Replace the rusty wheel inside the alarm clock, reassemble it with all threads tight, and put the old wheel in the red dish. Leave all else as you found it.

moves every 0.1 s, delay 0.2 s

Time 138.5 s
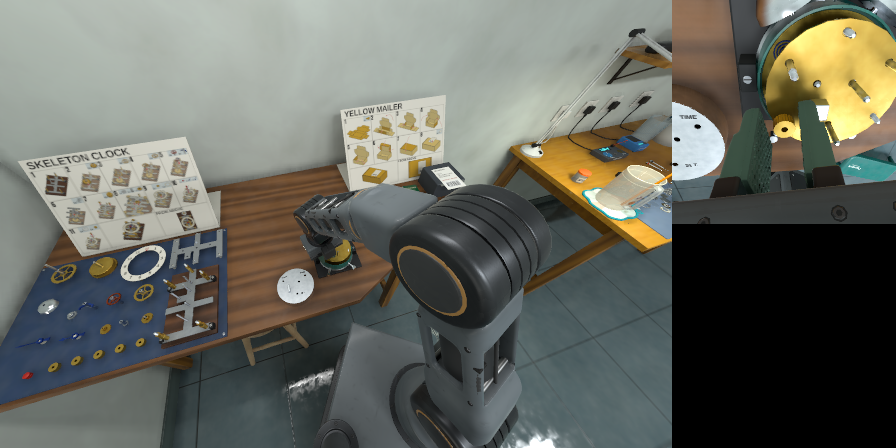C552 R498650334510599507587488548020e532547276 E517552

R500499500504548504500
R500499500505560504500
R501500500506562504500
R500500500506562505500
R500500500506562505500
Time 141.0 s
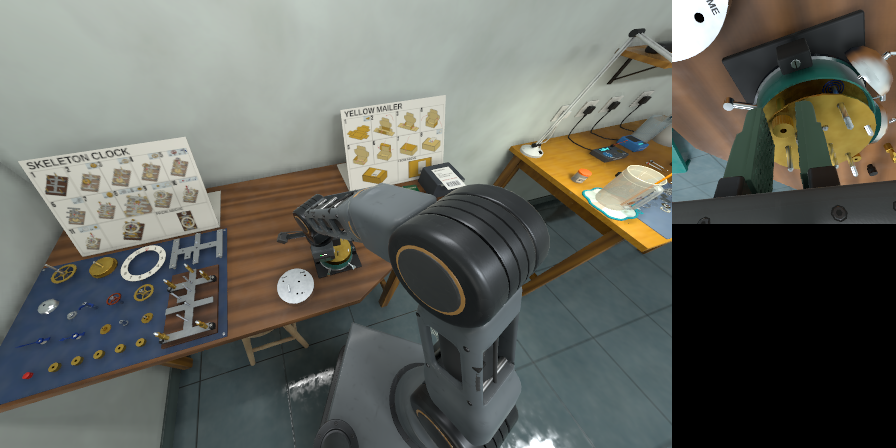C552 R498650334510599507496493600020e532548276 E517552

R500500500503538503500
R500500500501515501500
hold
hold
R500500500500500500480
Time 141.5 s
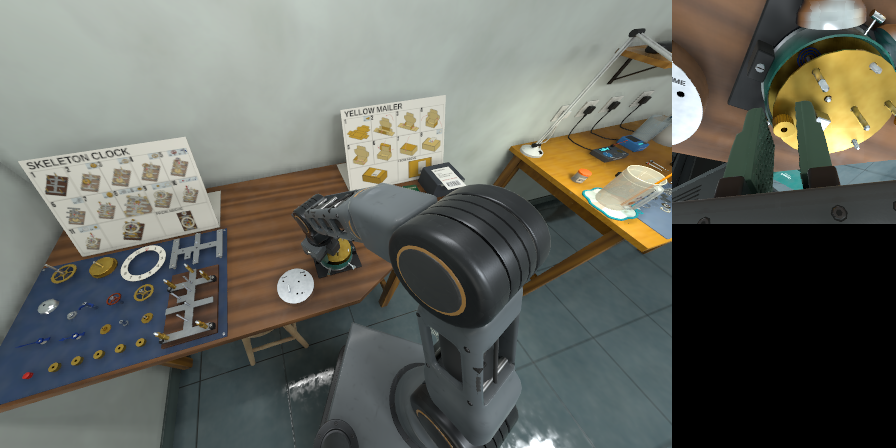C552 R498650334510599507559489580020e532548276 E517552

hold
hold
hold
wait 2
R501500500500495500500
R501500500498475498500
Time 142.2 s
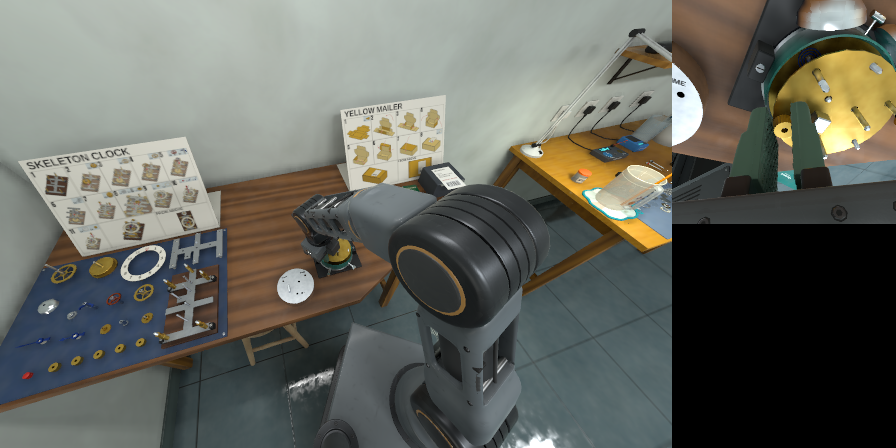C552 R498650334510599507559489580014e532548276 E517552

R501500500496453496500
R501500500494440495500
R501500500494437495500
R501500500494437495500
R501500500494437495500
